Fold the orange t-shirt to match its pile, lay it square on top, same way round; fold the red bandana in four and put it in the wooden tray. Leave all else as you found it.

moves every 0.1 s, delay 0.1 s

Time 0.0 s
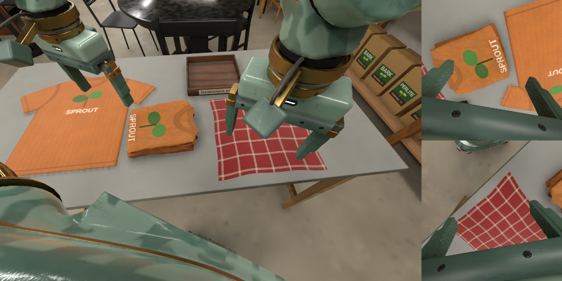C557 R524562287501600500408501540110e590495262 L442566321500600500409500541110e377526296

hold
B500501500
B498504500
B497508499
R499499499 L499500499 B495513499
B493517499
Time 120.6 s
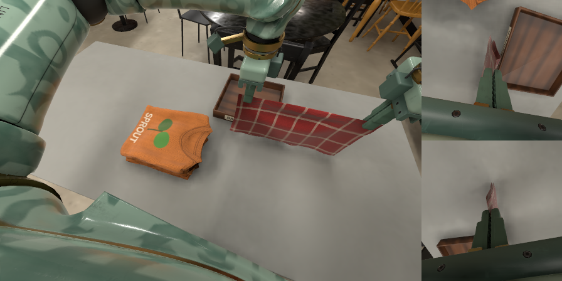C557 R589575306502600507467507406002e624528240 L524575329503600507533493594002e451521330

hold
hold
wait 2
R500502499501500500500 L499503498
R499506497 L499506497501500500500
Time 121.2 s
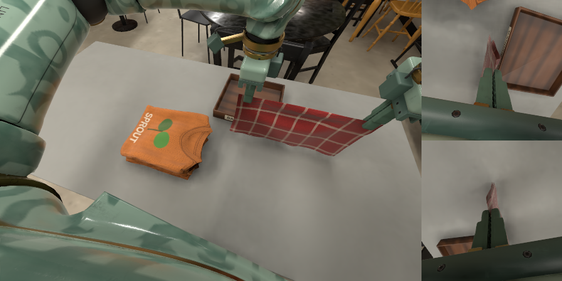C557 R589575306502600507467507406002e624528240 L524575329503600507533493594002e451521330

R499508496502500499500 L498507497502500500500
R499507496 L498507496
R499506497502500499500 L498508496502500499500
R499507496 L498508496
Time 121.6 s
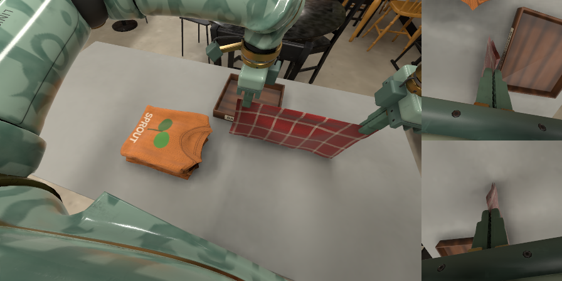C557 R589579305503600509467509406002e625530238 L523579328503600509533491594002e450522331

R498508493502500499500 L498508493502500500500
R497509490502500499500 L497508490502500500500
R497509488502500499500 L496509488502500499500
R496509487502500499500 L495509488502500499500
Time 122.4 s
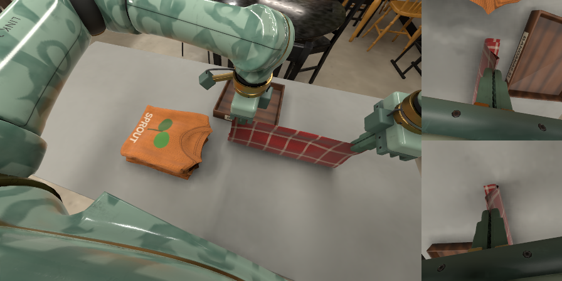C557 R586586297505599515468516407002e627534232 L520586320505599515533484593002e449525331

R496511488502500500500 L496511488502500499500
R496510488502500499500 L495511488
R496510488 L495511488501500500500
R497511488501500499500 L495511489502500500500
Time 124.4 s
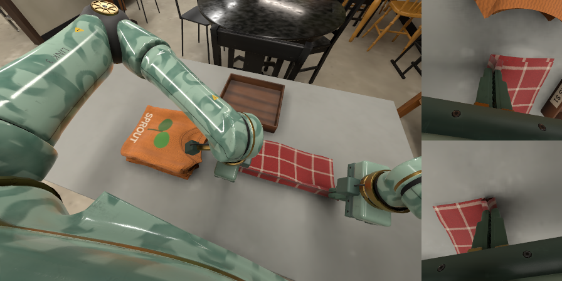C557 R579609276507597521468522408002e630547219 L513609299508597522532477592002e455538331

R498508493 L497508494
R499508494 L497508494
R499505496
L500503499
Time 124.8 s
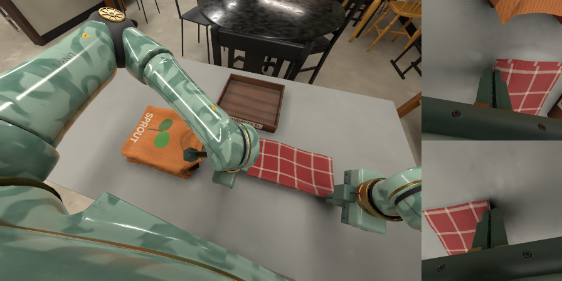C557 R578612274507597521468522408002e630548218 L512612297508597522532477592002e457540331

hold
hold
R500499499499500500510 L499499499499500500510
R500499498498500500511 L499499498497500501511
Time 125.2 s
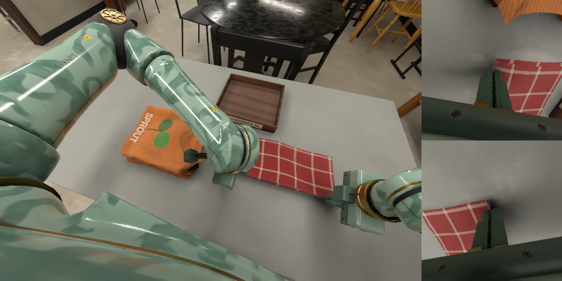C557 R578613274507598521468522408002e630549218 L512613296508597521532477592002e457541331

R499499497497500500500 L499499497497500501500
R499499497497500501507 L499499497497500501507
R499499497497500501500 L498499497497500501500
R499499497497500501503 L499498498497500501503
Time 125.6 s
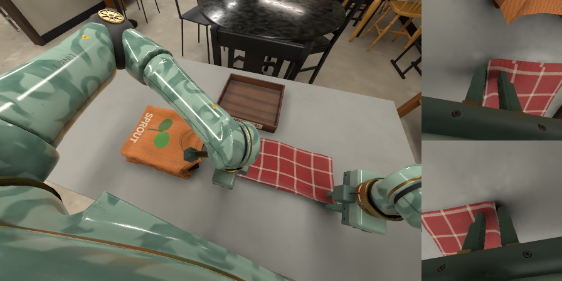C557 R578612273506598517468518407020e630548218 L512613295506598517533482593020e456541331

R498494497495500502500 L499494497496500502500
R498489496494500502500 L499489496494500502500
R498486496493500502500 L498486496493500502500
R498486496493500502505 L498486495493500502505
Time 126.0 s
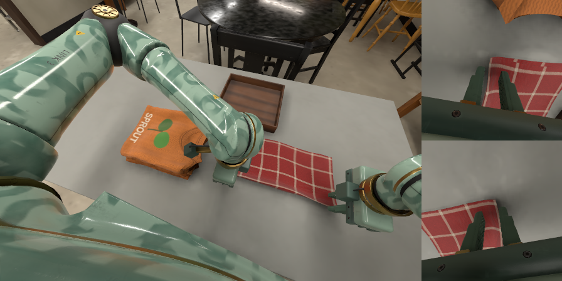C557 R577610271504599511468512406023e630546219 L511610294504599511533488594023e455539331

R499486496493500502500 L499486496493500502500
R499487496494500502500 L499487496494500502500
R499492497496500502500 L499491497496500502500
R499497498
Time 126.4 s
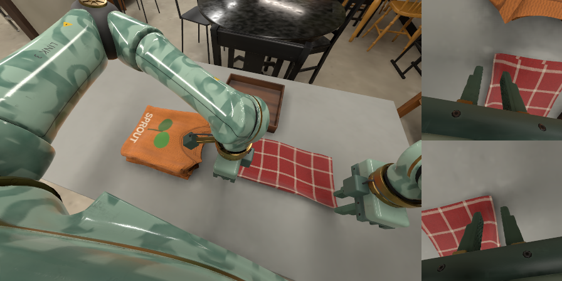C557 R577604270500600501467501405028e630542221 L511604292501600501533499594028e453536332

hold
hold
R494496500500507500503 L507497508500506499503
R489493500500514500504 L515494516500513499504
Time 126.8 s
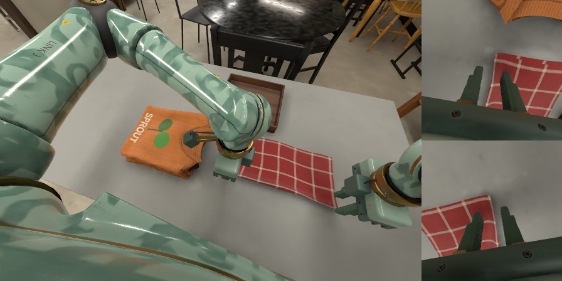C557 R576604269500600500466500406029e630542221 L511604292500600500534500594028e453535332

R487492501501517500500 L519492521499517499500
R488492501501517501500 L520492520499517499500
R487492500501516501500 L520492520500517499500e506506499
R487492500500516501504 L519492520500517499504e508507499
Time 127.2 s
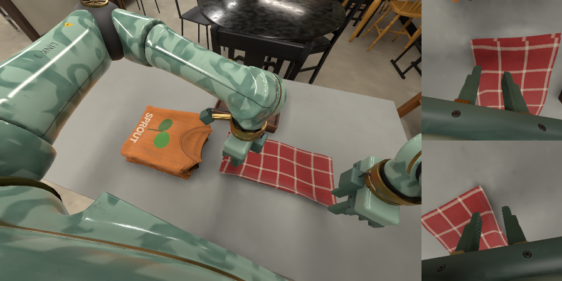C557 R571601270499600501445501417032e629540225 L519601301501600499555501583032e454536332

R487492501500517501500 L518492520500517499500
R487492501500517501500 L519492520500517499500
R487492500501517501500 L519492520500516499500
R487492500501517501504 L519492519500516499504
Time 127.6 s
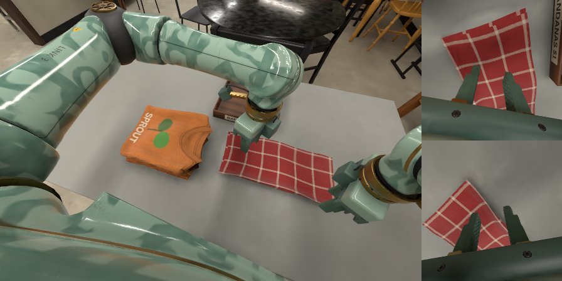C557 R567598270499600502428500430036e628537230 L526598308501600498572501569036e457538331

R487492501501516501500 L519492520500517499500
R487493502500516501500 L519493518500517499500
R487497505500518501500 L518497510500517499500
R487501509501519500500 L516501501500518499500
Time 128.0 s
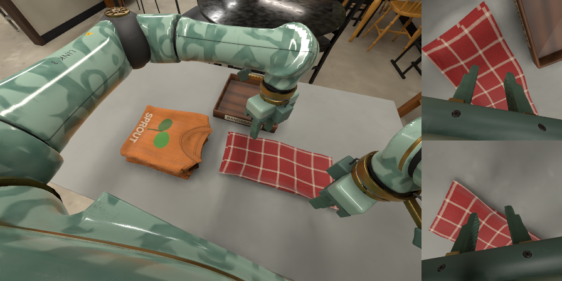C557 R561594271498600503412500453040e626533236 L535594317501600496588501547040e463539330

R487503511501519500500 L515503496500519499500
R487503511501519500503 L515504496500519499503
R487504511501519500500 L515504495500519499500
R487504511501519501500 L515503495500519499500
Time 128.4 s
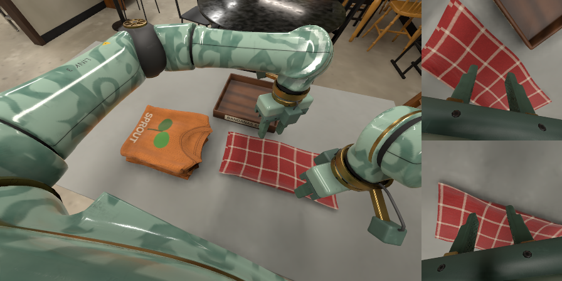C557 R556596275500600504403501476043e622531244 L541596316501600495597501525043e470543327

R486503511501518501500 L515503495500519500500
R487503511501518500500 L515503495499519500500
R487503511501519500500 L515503495499519499500
R487503512501519501503 L515504496499519499503
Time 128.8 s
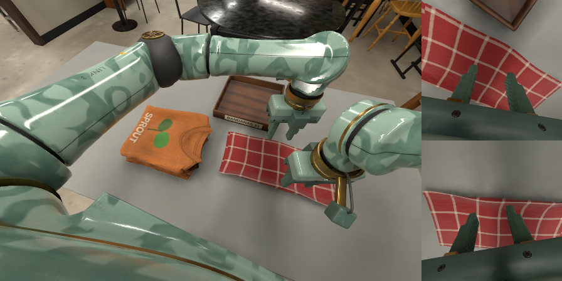C557 R550598281501600505400501506043e617530252 L548597314499600494600501493043e477546324

R487503511501519501500 L515504495500519500500
R488503510501518500500 L514503496500517500500
R492502506501511500500 L509501497500511499500
hold
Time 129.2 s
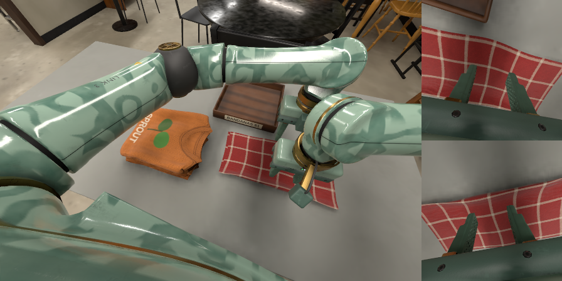C557 R545599285503600506405500532046e611528259 L554599313497600493595500468046e484548320

hold
hold
hold
hold
R500506501 L499507502
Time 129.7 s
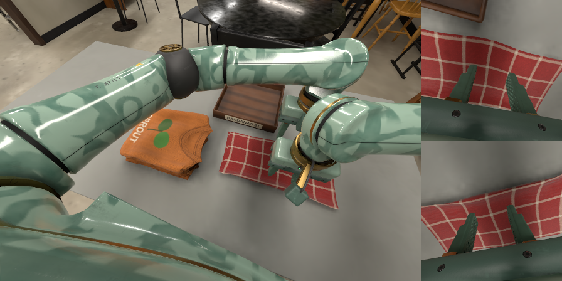C557 R545599286502600507406500533046e610528259 L555599313498600493594500466046e484549319

R501513502 L498513503
R502517502 L497517504501500500500
R502516502 L497516504
R502516501500500500500 L497516504
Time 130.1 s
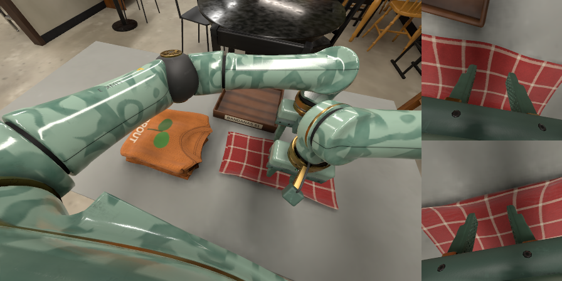C557 R545603286502600506406500533046e610531260 L554603313498600493594500467046e484552319

R502516501 L498515504
R501512501 L498512502
R500507500 L499507501
R499505499500500500500 L500505499
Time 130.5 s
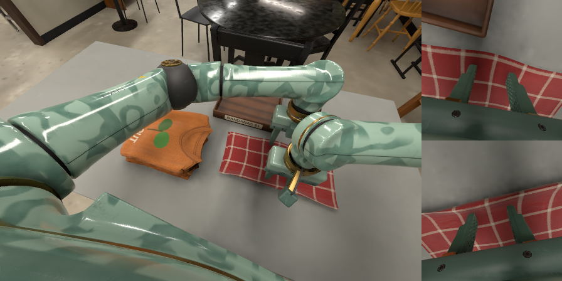C557 R546610287502600506406500533046e610536260 L553610315498600494594500466046e483556318

R500505500 L500505499
R500506500 L500506500
R500506500 L500506500
R500505499 L500505499
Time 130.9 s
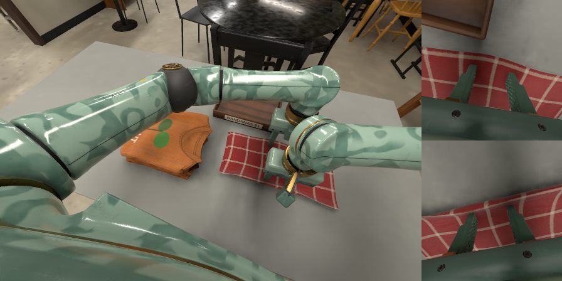C557 R546613287502600506406500533046e610538260 L553613315498600494594500466046e483558318

R500505499 L499505499
hold
hold
hold
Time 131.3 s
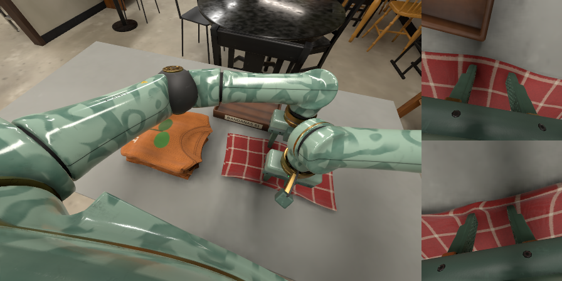C557 R546614287502600506406500533046e610539260 L553614315498600494594500466046e483558318

R500503500500500500495 L500503500500500500495
hold
hold
R500503499
R500503499500500500496 L499503500499500500496
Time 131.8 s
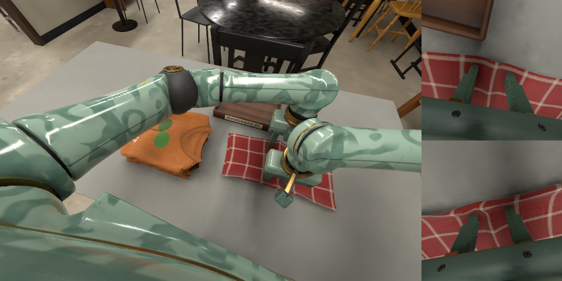C557 R546614287503600506406500533041e610539260 L553614316498600495594500466041e483558318

hold
R500503500500500500497
hold
hold
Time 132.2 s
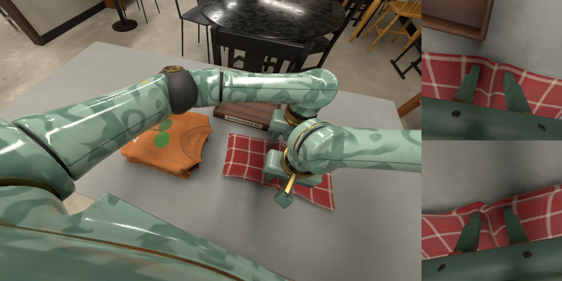C557 R546614287503600506406500533035e610539260 L553614315498600494594500466037e483558318

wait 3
R500503499500500500503
hold
R500503499499500500497
hold
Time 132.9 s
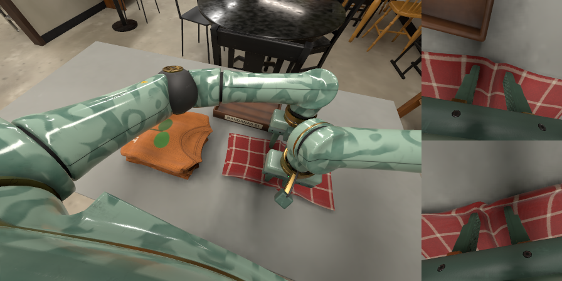C557 R546614287503600506406500533038e610539260 L553614315498600494594500466037e483558318

R500503500
hold
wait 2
R500503500500500500503
hold
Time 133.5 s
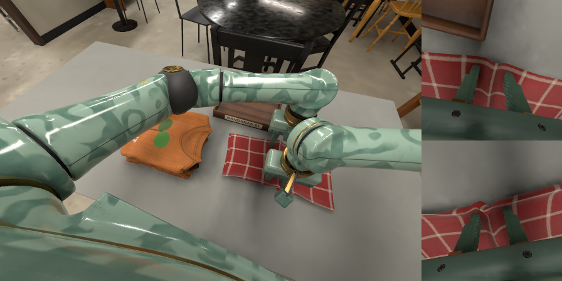C557 R546614287502600505406500533035e610539260 L553614315498600494594500466037e483558318

hold
R501503499500500500497
hold
hold
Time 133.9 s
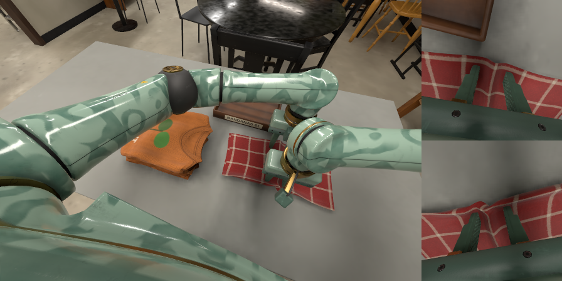C557 R546614287502600506406500533035e610539260 L553614315498600494594500466037e483558318

R500503500
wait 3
R500503500500500500503
hold
hold
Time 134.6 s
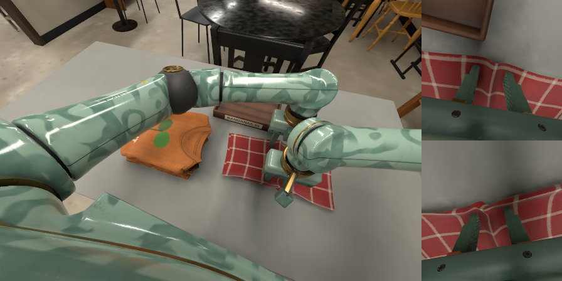C557 R546614287502600505406500533038e610539260 L553614315498600494594500466037e483558318

R500503499501500500497
hold
R500503499500500500500
hold
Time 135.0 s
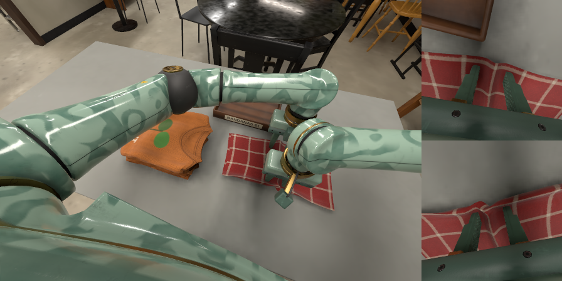C557 R546614287502600506406500533035e610539260 L553614315498600494594500466037e483558318

hold
hold
R500503500500500500503
hold
R500503499500500500497
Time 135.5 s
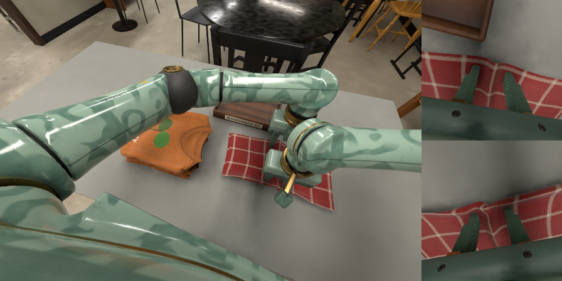C557 R546614287502600506406500533038e610539260 L553614315498600494594500466037e483558318

hold
hold
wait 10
R500503500499500500497 L500503500500499500494
hold
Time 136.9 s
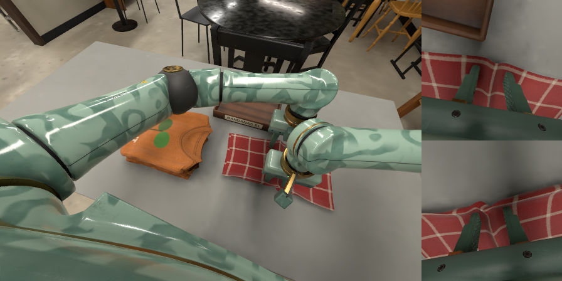C557 R546614287503600506406500533035e610539260 L553614315498600494594500466037e483558318

L500503500500500500500
R501503499500500500495 L500503500500500500496
hold
hold
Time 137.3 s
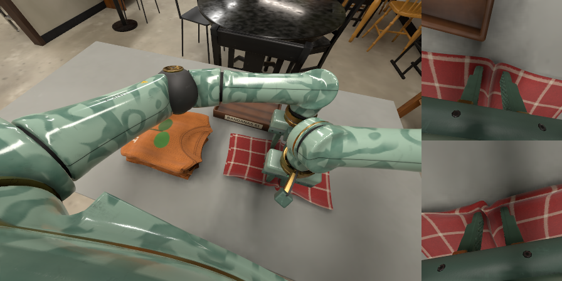C557 R546614287502600506406500533027e610539260 L553614315498600494594500467028e483558318

R500503499500500500495 L499503500500500500495
Re501506498
hold
R500503500500500500495 L500503500500500500495
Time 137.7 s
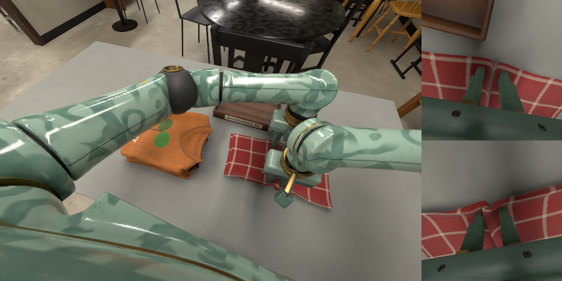C557 R546614287502600506406500533023e610539260 L553614315498600495594500467023e483558318

hold
R500503499500500500495 L500503500499500500495
hold
R501503499500500500496 L500503500500500500496
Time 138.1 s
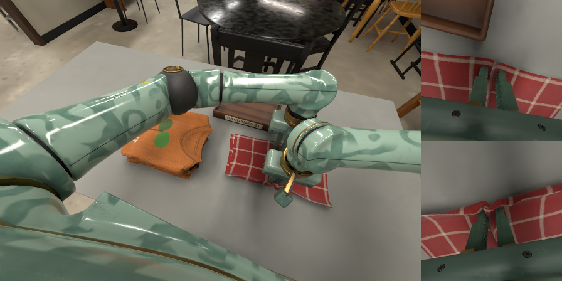C557 R546614288502600506406500533014e610540260 L553614316498600495594500467014e483559318

hold
R500503499499500500497 L500503500500500500497
hold
R500503499500500500500 L499503500499500500495
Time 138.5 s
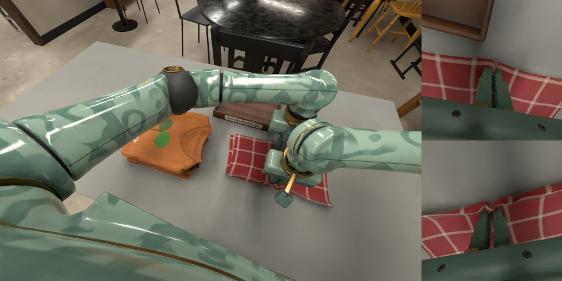C557 R546614288502600506406500533007e610540260 L554614316498600495594500466004e483559318

hold
hold
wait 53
L500500499
L500497499500500500510
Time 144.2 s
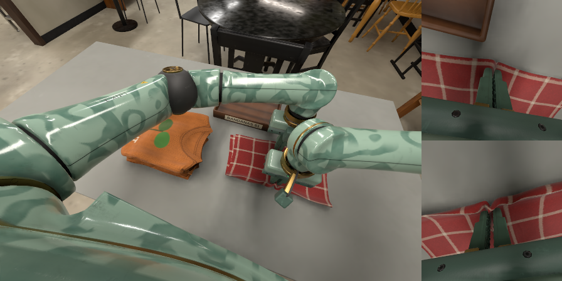C557 R546614287502600506406500533007e610540260 L553614316498600494594499466002e483559318

L500496500
L499497500500500500518
L500498500
L500498500500500500512
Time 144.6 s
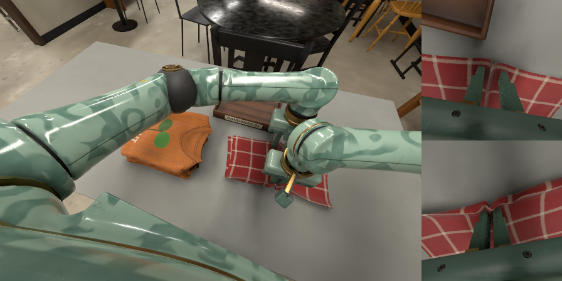C557 R546614287502600506406500533007e610540260 L553613315498600494594499466023e483558318

L500498500
L499498499
L499499497499500501500
L498499494498500501500
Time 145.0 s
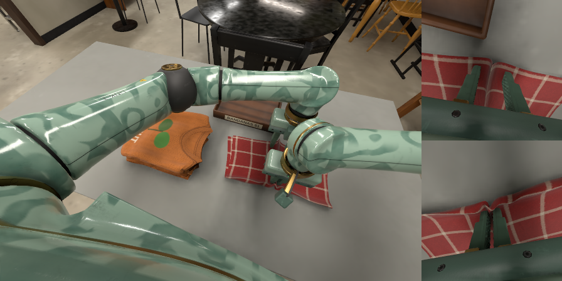C557 R546614287502600506406500533007e610540260 L553612315498600494594499466035e482558318

L498499492497500501500
L497499492497500501500
L497500491497500501500
L497500492498500501500
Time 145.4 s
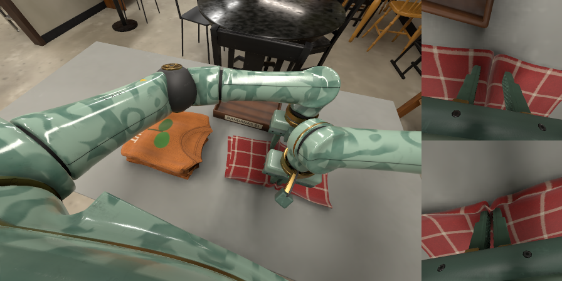C557 R546614287502600506406500533007e610540260 L552612313497599490594500466035e482558318

hold
L500499498
hold
hold
L500502500
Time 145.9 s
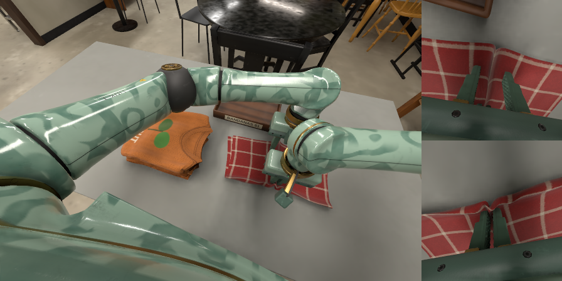C557 R546614287502600506406500533007e610540260 L552612310496599489594500466035e482558318

L500504501
L500505500
L500505500
L500505500
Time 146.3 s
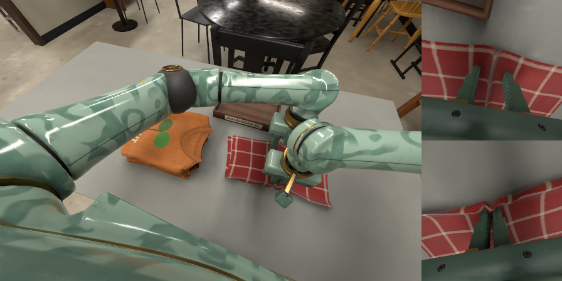C557 R546614287502600506406500533007e610540260 L552613311496599489594500466035e482558318

L500504500
hold
L500504501
hold
hold
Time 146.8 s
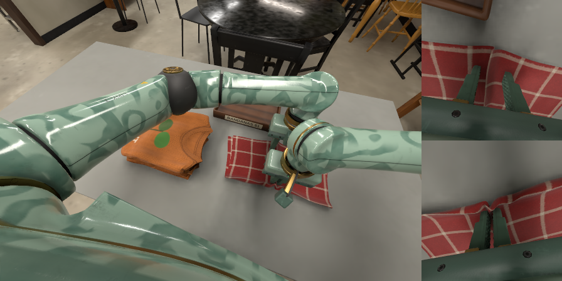C557 R547614288502600506406500533007e610540260 L552614311496599489594500466035e483559318

L499504500499500500495
hold
hold
hold
L500504500500499500495
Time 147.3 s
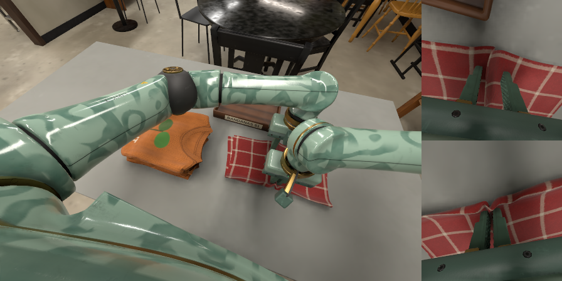C557 R546614288502600506406500533007e610540260 L552614311496599488594500466030e483559318

hold
hold
hold
L500504500500500499496
hold
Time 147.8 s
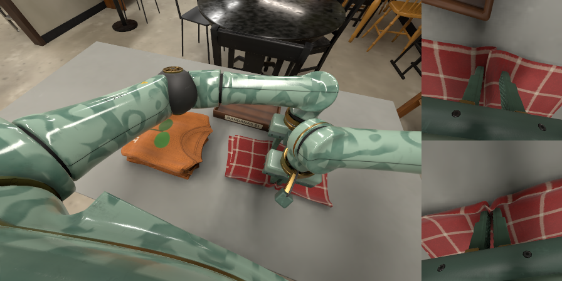C557 R547614287502600506406500533007e610540260 L552614311496599489594500467025e483559318

hold
hold
L500504500499500500495
hold
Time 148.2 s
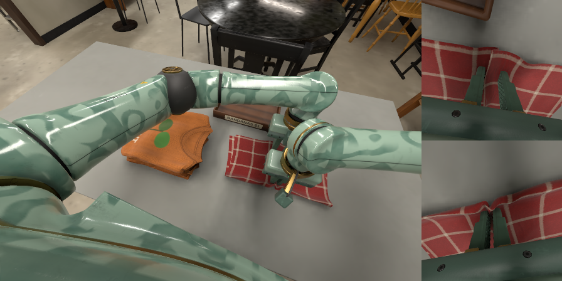C557 R547614287502600506406500533007e610540260 L552614311496599489594500467022e482559318

hold
hold
L499504500500500500495
hold
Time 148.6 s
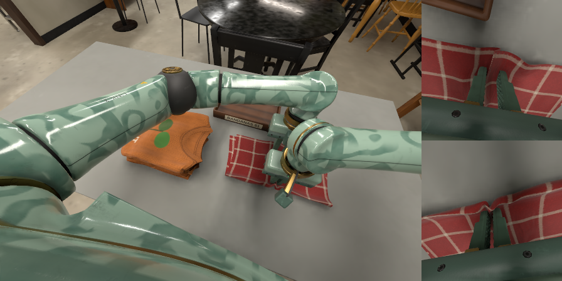C557 R546614288502600506406500533007e610540260 L552614311497599488594499467013e482559318

hold
hold
L499505500500500501496
hold
hold
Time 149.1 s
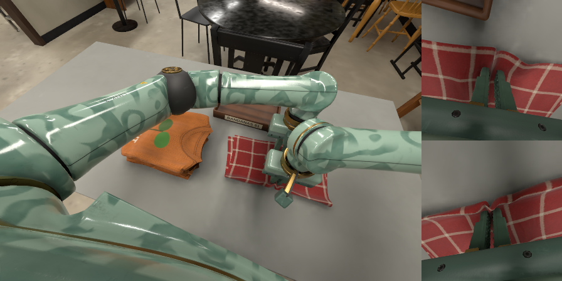C557 R546614287502600506406500533007e610540260 L552614311497599489594499467010e482559318

hold
L499504501500500500497
hold
L499505501
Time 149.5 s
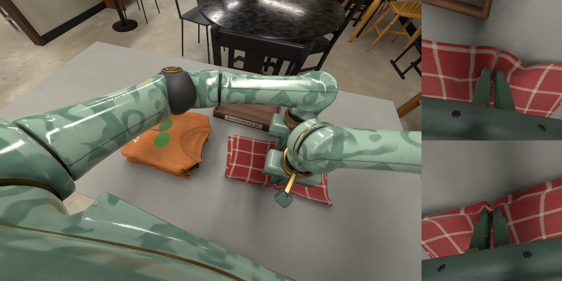C557 R546614288502600506406500533007e610540260 L552614311497599489594499466008e482559318

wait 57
R500500500 L499502501
R500496500 L499498501500500501500
R500493500500500500495 L500495501
R500491499 L500493500
R500491499 L500492500500500500495
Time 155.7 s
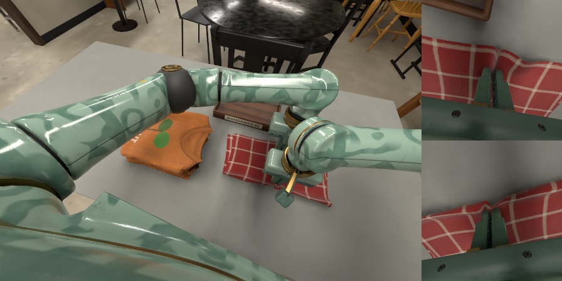C557 R546613287502600506406500533002e610539260 L552613311496599489594500466005e482558318

R499491500 L499490500
R499487500 L499486500
R500482499 L500482500
R500480499 L500480500
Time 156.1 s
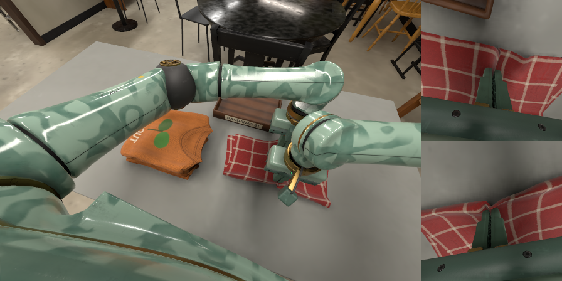C557 R546609287502600506406500533002e610536260 L552608311496599489594500466002e482555319

R499480499 L500479499
R499480500 L500479500
R500479500 L500479500
R500480499 L500479500
